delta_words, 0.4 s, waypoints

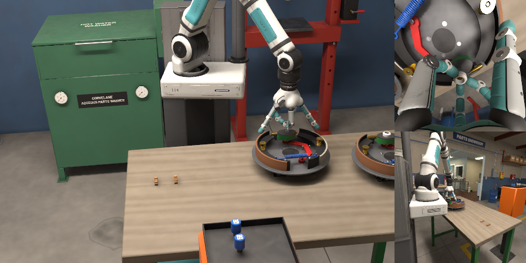R 290 885 1635, 0 100 0, -8 0 100, 22, tips 0 -19 132, 100 -32 140, 11 16 132, -11 16 132, -101 -32 140. Base. Camera 1006, -2 48 88, 100 4 0

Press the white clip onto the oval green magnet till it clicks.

R down 2 near 1 tipaway 0 close 15t500502499i500500500m498498499r502498499l499499500 B500500500
